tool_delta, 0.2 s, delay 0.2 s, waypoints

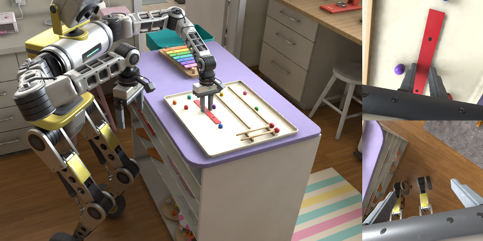R -146 701 1021, 0 100 0, -40 0 -92, 110. L 129 921 1403, 4 100 -8, -89 0 -45, 25. Base. Camera 1719, 1 58 82, 100 -2 0

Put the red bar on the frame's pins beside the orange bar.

R500500500 L501500491500499499475 B499500500
